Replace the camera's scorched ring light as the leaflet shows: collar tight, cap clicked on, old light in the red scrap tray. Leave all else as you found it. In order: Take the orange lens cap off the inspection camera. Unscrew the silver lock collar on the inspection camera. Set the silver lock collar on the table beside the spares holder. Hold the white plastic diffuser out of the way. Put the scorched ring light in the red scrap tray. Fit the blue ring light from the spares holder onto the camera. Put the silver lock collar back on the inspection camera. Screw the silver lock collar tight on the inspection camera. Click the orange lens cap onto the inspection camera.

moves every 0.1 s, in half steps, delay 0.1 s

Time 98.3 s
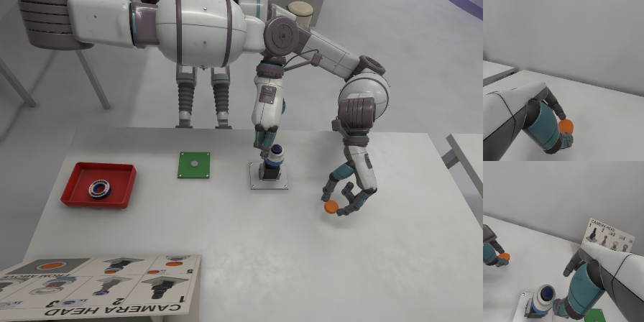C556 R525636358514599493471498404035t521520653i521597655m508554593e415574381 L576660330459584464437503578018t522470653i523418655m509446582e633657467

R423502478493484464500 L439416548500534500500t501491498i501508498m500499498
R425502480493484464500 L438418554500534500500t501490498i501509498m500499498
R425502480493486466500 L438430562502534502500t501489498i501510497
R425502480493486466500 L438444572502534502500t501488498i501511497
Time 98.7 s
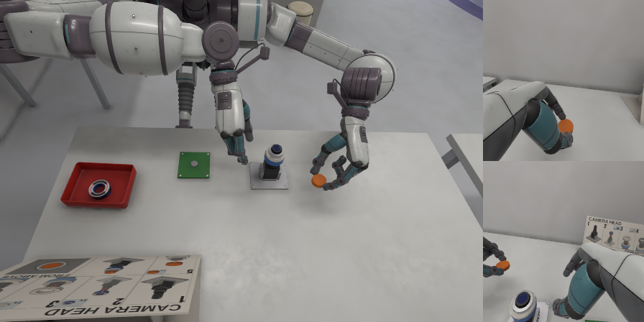C556 R511636354540591491481498402035t521520653i521597655m508554593e383584382 L563644341452584473456504590018t522469653i523418655m509445580e635650467

R433502480495486468500 L440462580502534502500
R448502484497490476500e401552535 L448478580502530500500m500500499
R468502491496494484500 L458490571502526502500
R488502496 L474496549500518502500
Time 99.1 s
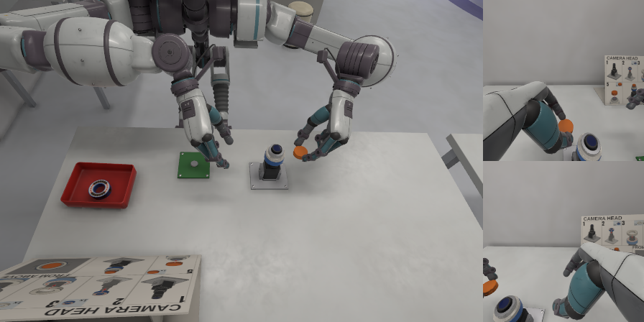C556 R498636350558581491489497401035t521520653i521597655m508554593e355598390 L550636359448584485478504598018t522469653i523418654m509444579e638643475

R498502498 L487502530502510502500
L494502512502506502500t502490498i501510498
Lt502494499i501506499
Lt501495499i500505499m500500501
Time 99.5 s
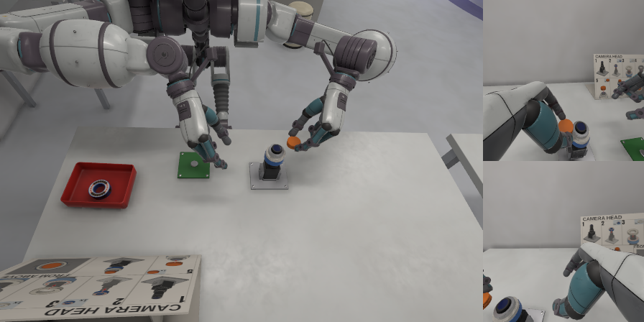C556 R498636350559581491490497401035t521520653i521597655m508554593e354599391 L548636363446584488483503599018t523469653i523418655m509444578e639642477

Lm500500502
hold
Lm500500502
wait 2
L492500500
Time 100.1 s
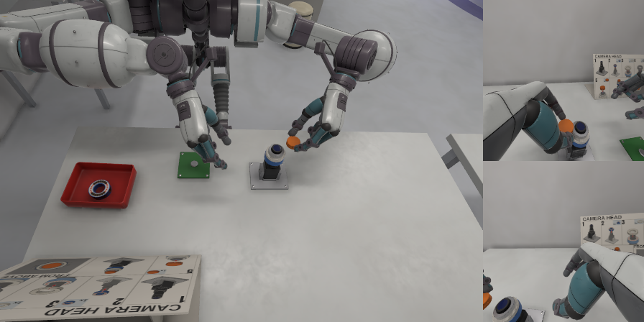C556 R498636350559581491490497401035t521520653i521597655m508554593e354599391 L548636363446584489484503599018t524470653i523417655m509444581e638642477

L480500497
L464502493
L454502489
L458504491
